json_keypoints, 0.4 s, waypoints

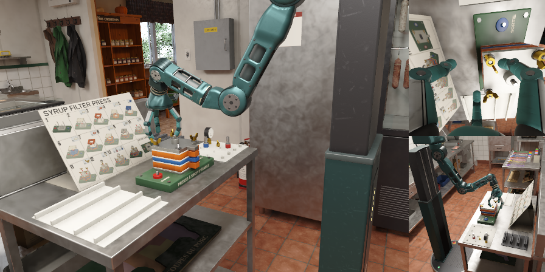R 525 52 135, 0 0 -100, -83 55 0, 89, tips 0 -52 152, 47 27 153, -45 26 152. Base. Camera -231 902 435, 53 -80 -27, -84 -54 -4
{"arm": {"points": [525.5, 52.7, 255.4, 570.6, 22.4, 135.4, 479.9, 82.6, 135.4], "thumb": [0.0, -52.5, 152.2], "index": [46.6, 26.9, 152.5], "middle": [-44.9, 25.9, 152.3]}, "base": [0.0, 0.0, 0.000]}

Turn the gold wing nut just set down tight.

{"arm": {"points": [533.5, 56.3, 254.2, 579.4, 25.6, 134.2, 487.6, 86.6, 134.2], "thumb": [0.0, -52.7, 152.5], "index": [47.0, 27.2, 152.5], "middle": [-46.5, 26.7, 152.4]}, "base": [-0.1, 0.0, 0.000]}
